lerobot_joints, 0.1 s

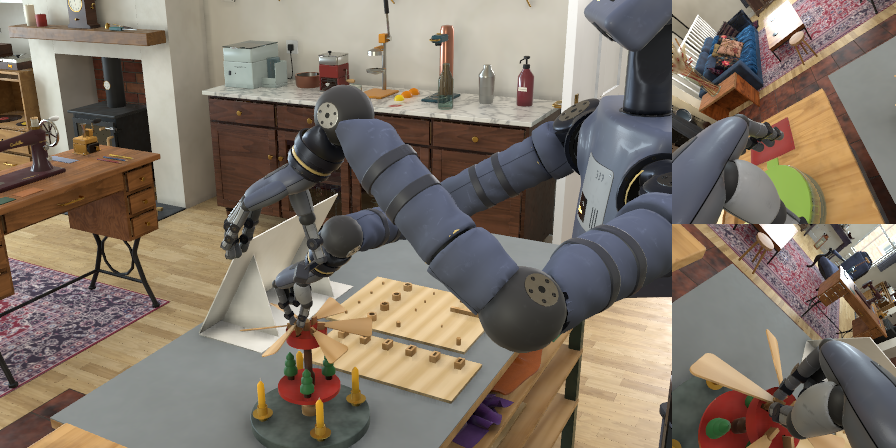R joints 57 16 -63 83 15 -102 78, 621 -121 241, -3 -12 -99, 85 -52 4, 0, tips 15 37 124, 16 54 126, 6 44 68, -10 41 60, -22 41 55. L joints 80 41 -46 91 68 -93 19, 610 225 521, 0 0 -100, -94 34 0, 96, tips 15 12 123, 21 -106 124, 4 -106 125, -13 -107 122, -28 -104 102. Torso joints 907. Base. Camera 511 1235 930, 2 -94 -35, -100 -1 -3
{"right_j1.pos": 56.8, "right_j2.pos": 16.4, "right_j3.pos": -63.4, "right_j4.pos": 83.2, "right_j5.pos": 15.5, "right_j6.pos": -101.6, "right_j7.pos": 77.7, "right_grip.pos": 0, "right_thumb_x.pos": 15.0, "right_thumb_y.pos": 37.3, "right_thumb_z.pos": 124.4, "right_index_x.pos": 16.2, "right_index_y.pos": 53.9, "right_index_z.pos": 125.8, "right_middle_x.pos": 6.2, "right_middle_y.pos": 43.5, "right_middle_z.pos": 67.7, "right_ring_x.pos": -9.7, "right_ring_y.pos": 41.2, "right_ring_z.pos": 60.1, "right_little_x.pos": -21.6, "right_little_y.pos": 40.6, "right_little_z.pos": 55.0, "left_j1.pos": 80.4, "left_j2.pos": 41.4, "left_j3.pos": -45.6, "left_j4.pos": 91.0, "left_j5.pos": 67.6, "left_j6.pos": -93.1, "left_j7.pos": 18.8, "left_grip.pos": 100, "left_thumb_x.pos": 15.1, "left_thumb_y.pos": 12.0, "left_thumb_z.pos": 123.1, "left_index_x.pos": 21.1, "left_index_y.pos": -105.7, "left_index_z.pos": 124.2, "left_middle_x.pos": 4.0, "left_middle_y.pos": -106.2, "left_middle_z.pos": 125.3, "left_ring_x.pos": -12.5, "left_ring_y.pos": -106.9, "left_ring_z.pos": 121.5, "left_little_x.pos": -28.1, "left_little_y.pos": -104.4, "left_little_z.pos": 102.2, "t1.pos": 907.4, "forward.pos": 0.0, "left.pos": 0.0, "turn_left.pos": 0.0}

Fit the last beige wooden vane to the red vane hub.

{"right_j1.pos": 56.5, "right_j2.pos": 16.7, "right_j3.pos": -63.1, "right_j4.pos": 83.6, "right_j5.pos": 15.7, "right_j6.pos": -100.9, "right_j7.pos": 77.7, "right_grip.pos": 0, "right_thumb_x.pos": 15.1, "right_thumb_y.pos": 42.0, "right_thumb_z.pos": 123.2, "right_index_x.pos": 17.0, "right_index_y.pos": 49.5, "right_index_z.pos": 124.8, "right_middle_x.pos": 6.2, "right_middle_y.pos": 43.5, "right_middle_z.pos": 67.5, "right_ring_x.pos": -9.7, "right_ring_y.pos": 41.3, "right_ring_z.pos": 59.7, "right_little_x.pos": -21.4, "right_little_y.pos": 40.6, "right_little_z.pos": 55.1, "left_j1.pos": 80.4, "left_j2.pos": 41.4, "left_j3.pos": -45.6, "left_j4.pos": 91.0, "left_j5.pos": 67.6, "left_j6.pos": -93.1, "left_j7.pos": 18.8, "left_grip.pos": 100, "left_thumb_x.pos": 15.1, "left_thumb_y.pos": 12.0, "left_thumb_z.pos": 123.1, "left_index_x.pos": 21.1, "left_index_y.pos": -105.7, "left_index_z.pos": 124.2, "left_middle_x.pos": 4.0, "left_middle_y.pos": -106.2, "left_middle_z.pos": 125.3, "left_ring_x.pos": -12.5, "left_ring_y.pos": -106.9, "left_ring_z.pos": 121.5, "left_little_x.pos": -28.1, "left_little_y.pos": -104.4, "left_little_z.pos": 102.2, "t1.pos": 907.4, "forward.pos": 0.0, "left.pos": -0.2, "turn_left.pos": 0.0}
